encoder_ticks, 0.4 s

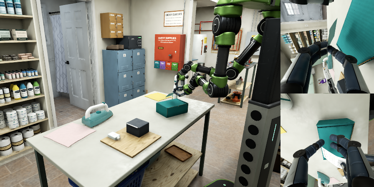R joints -28 23 78 -14 -62 -149, 617 47 193, 0 10 -99, -100 -1 0, 13, tips 0 -16 145, 12 14 147, -12 15 147. L joints -28 -5 101 -27 -81 47, 558 146 198, 86 38 -35, -37 0 -93, 0, tips 0 7 145, 12 -6 146, -12 -5 146. Torso joints 841. Base. Camera -641 1226 671, 82 -50 -29, -52 -86 0
1734,2305,2935,1884,1337,358,13,0,-16,145,12,14,147,-12,15,147,1733,1991,3192,1737,1122,2588,0,0,7,145,12,-6,146,-12,-5,146,841,0,0,2048

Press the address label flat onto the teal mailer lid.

1720,2341,2859,1894,1366,387,13,0,-15,145,12,14,147,-12,14,147,1735,1986,3144,1733,1171,2611,0,0,-2,141,12,4,142,-12,6,140,841,0,0,2048
